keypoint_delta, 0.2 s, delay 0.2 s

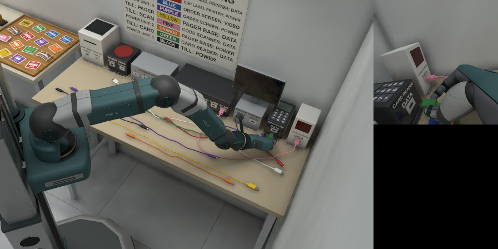R 403 1144 988, 49 51 71, 83 -4 -55, 4, tips 15 33 124, 16 60 126, 7 44 63. Base. Camera 2039, 5 74 67, 100 -6 0

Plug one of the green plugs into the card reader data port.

R502501503504500498497500503t501512496i502489496m500500500 B500500500
